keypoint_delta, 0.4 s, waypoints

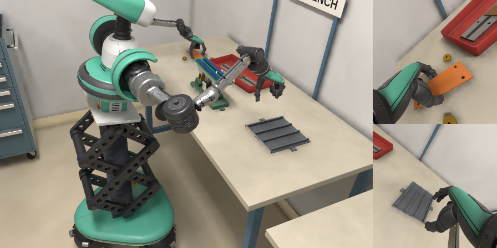R 325 676 1135, 1 100 0, 92 -1 40, 66, tips 15 6 124, 24 87 126, 6 87 126, -10 40 66, -21 39 60. L 87 882 1948, 1 100 0, -91 1 -40, 51, tips 15 -13 124, 23 -79 126, 6 -79 125, -10 -40 61, -21 -40 56. Base. Camera 1750, 1 58 81, 100 -2 0

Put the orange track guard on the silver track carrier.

R500500500496500498504500502t500499500i500500500m500500500r500500499l500500500 L500489499513501506486501494t501480497i499511499m500510498r500499496l500499497 B500500500
